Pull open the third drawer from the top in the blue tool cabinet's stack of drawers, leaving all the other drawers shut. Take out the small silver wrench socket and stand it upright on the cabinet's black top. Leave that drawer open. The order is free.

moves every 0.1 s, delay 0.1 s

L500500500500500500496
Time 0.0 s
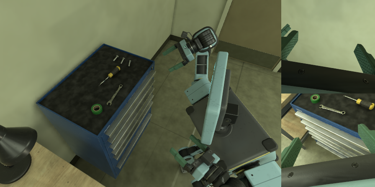C551 R533653427418557489481493598110e599672488 L538662320439507579423471443110e576714225

L493505498499501501500
L482513495496501504493
L470522492494502506500
L463529491492503508493
L459534492491504509500
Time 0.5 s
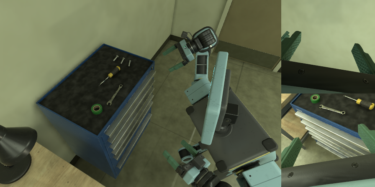C551 R533653427418557489481493598110e599672488 L529669318440508580424462447093e576720225

L458537494491504509494
L459539496490503510500
L461539499490503510493
L462541502490503510500
L464543505490504510495
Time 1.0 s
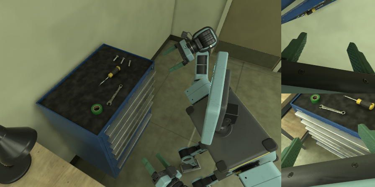C551 R533653427418557489481493598110e599672488 L507689316444512582430441460080e576734229

L466544508490504511500
L468544511490503511496
L471545514489503510500
L473546516489503510496
L475547519490503510500
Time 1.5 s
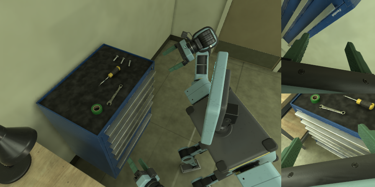C551 R533653427418557489481492598110e599672488 L490714322447518583441422479067e572745238

L477547522491503510495
L480546524491503509500
L482546526490503509496
L483546527490503509500
L484547528491503509497
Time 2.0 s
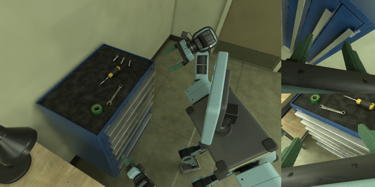C551 R533653427418557489481492598110e599672488 L478739335449523583455411497058e568753250

L485546528491503509500
L485545528491503509500
L487539524492502508500
L490530518494502506500
L494518510496501503500
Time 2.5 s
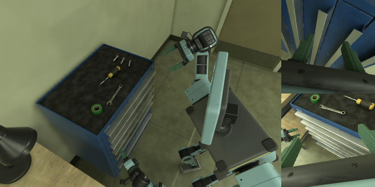C551 R533653427418557489481492598110e599672488 L471763349449528582470406513055e564759264

L498507504498500501497
hold
hold
hold
hold
L492505511
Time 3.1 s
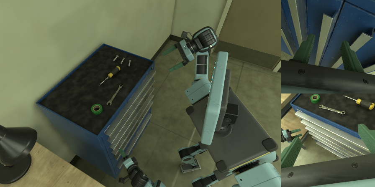C551 R533653427418557489481493598110e599672488 L470766351449529581472405516052e564760267

L485510521501500500500
L483512527
L483511525
L486509522
L489507518
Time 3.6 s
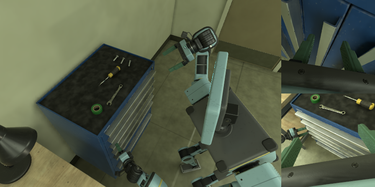C551 R533653427418557489481492598110e599672488 L463771362450528582472405515052e559758279

L494504510
L498501503
hold
L500500500500500500460
L500500500500500500460
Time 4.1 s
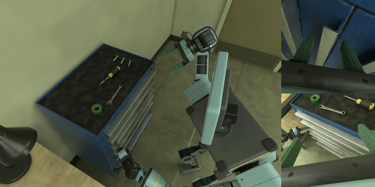C551 R533653427418557489481492598110e599672488 L460772366450528582472405515052e557757286

L500500500500500500460
L500500500500500500467
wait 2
L501498499
L507498496
L515498491
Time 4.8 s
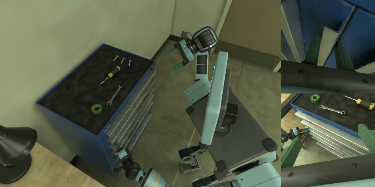C551 R533653427419557488481493598110e599672488 L461773366450528582472405515028e557757286

L527499485
L538499480
L544499477
L544499477
L545499477
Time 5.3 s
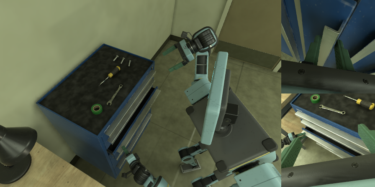C551 R533653427418557488481493598110e599672488 L475772358449528581472405515028e566764270

L546499476
L546499476
L545499477
L545499477
L545500477
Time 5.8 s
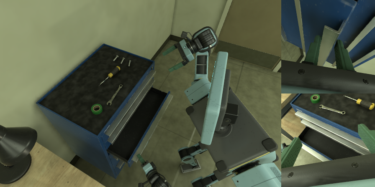C551 R533653427419557488481493598110e599672488 L498772345449528581472405515028e585769251

L546500477
L546500477
L546500477
L545500478500501499500
L543500479
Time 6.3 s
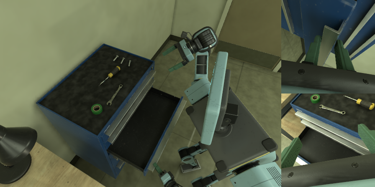C551 R533653427419557488481493598110e599672488 L522772332448528581472405515028e607766235

L540500481
L532500485500501498500
L522500490
L512500496
hold
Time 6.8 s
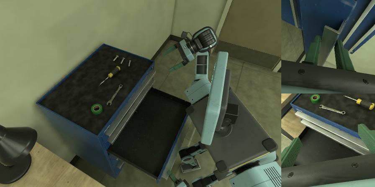C551 R533653427418557488481493598110e599672488 L540772322448527581473405515028e624756224

hold
hold
L502500502500501498518
hold
hold
hold
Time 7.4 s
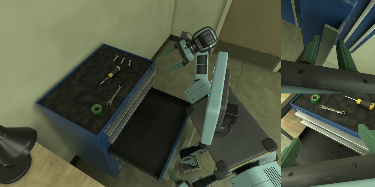C551 R533653427418557489481492598110e599672488 L541772322449528581472405515042e625755223

L503500496500500499509
L510500491
L517500485500500500505
L523500481
L523499481
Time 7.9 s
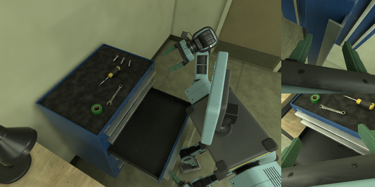C551 R533653427418557489481493598110e599672488 L545772318450528582471405515060e628749220

L518500485
L510500492
L504500497
L501500499500500500503
hold
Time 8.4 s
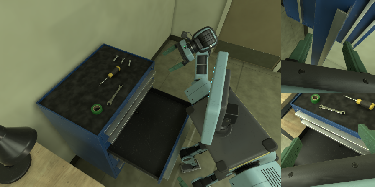C551 R533653427418557488481493598110e599672488 L553772312449528582471405515060e636739215

hold
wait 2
R500499500 L500499500
R501495500e502495500 L500495500e501497501
R501490500e503490500 L500489500e504494503
R501485500e504484501 L500485501e505491504
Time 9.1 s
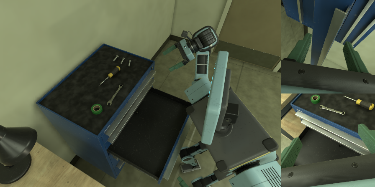C551 R533652427418557489481492598110e599671488 L553770312449528582472405515063e636738215

R501481500e505480501 L500481500e505488504
R501476500e506477499 L499477500e505485503
R500474500500500501500e506475498 L500474500500500501500e504483502
R500475500e506477499 L500475500e503483502
R500478501e504478499 L500478500e503484502
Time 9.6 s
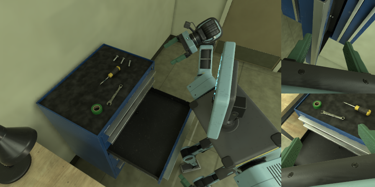C551 R534640427418556489481492598110e602660487 L553758312449528581472405515063e639731217

R500481500e503480500 L499481500e502485503
R500481500e504479500 L500481500e502485503
R500479500e504478499 L500479500e502484502
R500479500e504479499 L500479500e502484502
R501481500e504480500 L500480500e502485502
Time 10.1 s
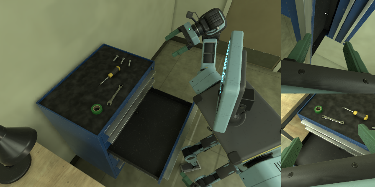C551 R534628427418556488481492598110e604648487 L553747312449528581472405515063e640722218

R501482500e504480500 L500481500e502485503
R500481500e504479501 L500481500e502484503
R500479500e504478500 L500480500e502483503
R500478500e504478500 L500478500e502483502
R501479500e504479500 L500479500e502484503
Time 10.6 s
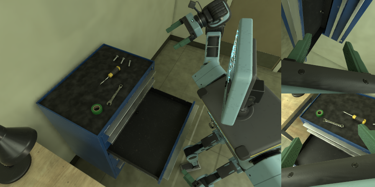C551 R534618427418556488481492598110e606637487 L553736311449528581472405515063e641713219

R501482500e504480501 L500482501e502485503
R500482501e505479501 L499482500499500501500e502484503
R500479501e506477501 L500479500e503483504
R500478500e506476501 L500479500e504483504
R500479500e507475501 L500480500e504483505
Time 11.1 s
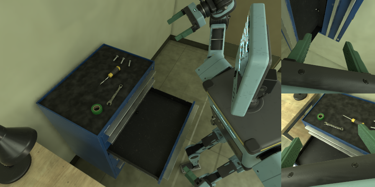C551 R534607427418556488481492598110e609625487 L553725312449528581473405516063e643704221

R500480500e507475501 L500480500e504483506
R499481499e507474502 L500481500e505484507
R498486499e507475503 L501486500500500499500e506487509
R498491499e506480502 L501491500e506491508
R497497499500500499500e503489501 L501497500501500499500e504498506
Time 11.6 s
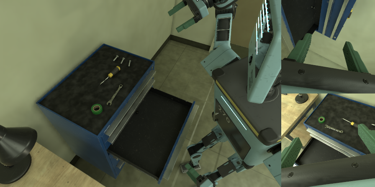C551 R534597427418556489481492598110e613610487 L553716312449528581473405516063e645696224

R497501499 L500501501e502502503
R499500500 L500500500e500501500
Le499499499
hold
hold
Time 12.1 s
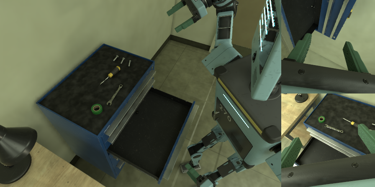C551 R533597427419557489481493598110e613608487 L553716312449528582472405515063e647696226

R493511501498497497495
R485524502495493494490
R479533503494492493500
R478535502493491492485
R477538499493491491500
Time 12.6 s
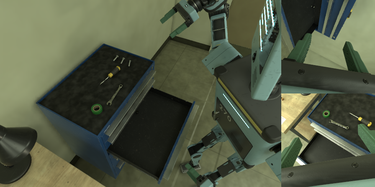C551 R526608427425562477472501596110e606615492 L553716312449528582472405515063e646696226

R476540497493491490483
R476541497494491489500
R476542496494491489495
R477542495494491489500
R479542495493491489495
